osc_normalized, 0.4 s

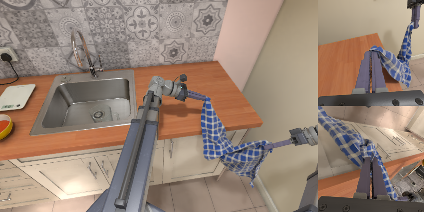R 605 -98 973, -27 62 -74, -74 35 57, 3. L 627 227 1061, 58 -73 -36, -79 -61 -6, 2. Camera 26 48 1611, 56 41 -72, 59 -81 0

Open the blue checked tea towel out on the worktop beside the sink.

[0.152, 0.236, 0.066, 0.052, 0.102, -0.024, 1.00, 0.188, 0.557, -0.215, 0.244, 0.108, 0.051, 0.99]
